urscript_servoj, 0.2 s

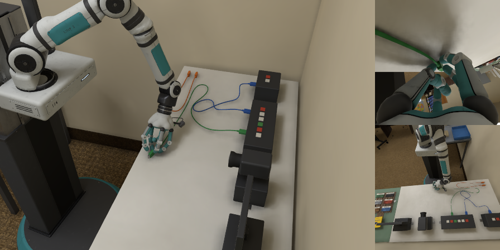R joints -32 55 106 141 -49 -21, 457 112 19, -4 -59 -81, -4 -81 59, 39, tips 0 28 100, 19 -6 146, 12 17 147, -20 28 147, -9 -3 148. Torso joints 757. Base. Camera 950 -763 1012, -28 70 -66, 93 37 0
servoj([-0.5668, 0.9657, 1.8451, 2.4637, -0.8605, -0.3589])
rq_move(192)
set_thumb([0.000, 0.028, 0.100])
set_index([0.019, -0.006, 0.146])
set_middle([0.012, 0.017, 0.147])
set_ring([-0.020, 0.028, 0.147])
set_little([-0.009, -0.003, 0.148])
set_torso([0.757])
set_base([0.000, 0.000, 0.0000])

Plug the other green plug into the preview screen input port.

servoj([-0.5675, 0.9640, 1.8472, 2.4637, -0.8604, -0.3581])
set_middle([0.012, 0.017, 0.146])
set_ring([-0.020, 0.027, 0.146])
set_little([-0.008, -0.002, 0.145])
set_base([0.000, 0.000, -0.0001])
